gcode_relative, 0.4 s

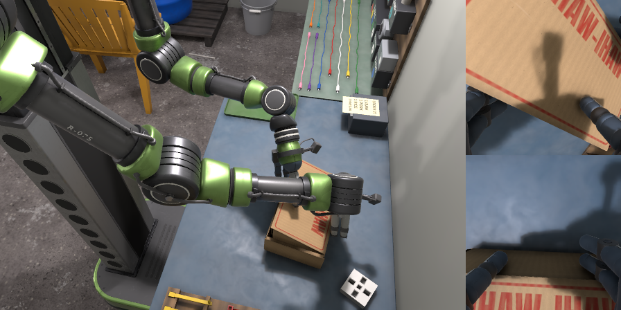R 641 -18 841, 15 2 -99, -2 -100 -2, 80, tips 0 -49 146, 12 48 147, -12 48 147. L 499 10 884, 12 -27 -96, 42 -86 30, 81, tips 0 50 145, 12 -49 147, -12 -48 146. Base. Camera 497 -506 1684, -17 59 -79, 97 23 -4

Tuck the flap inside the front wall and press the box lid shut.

T1 G91 G1 X0.0 Y0.3 Z0.0 A0.0 B0.0 C0.0 S80.7
T2 G91 G1 X-5.4 Y-0.7 Z-0.5 A9.5 B-1.5 C1.5 S65.9
T2 M100 (thumb) 0.0 -1.3 -0.7
T2 M100 (index) 0.0 1.2 0.8
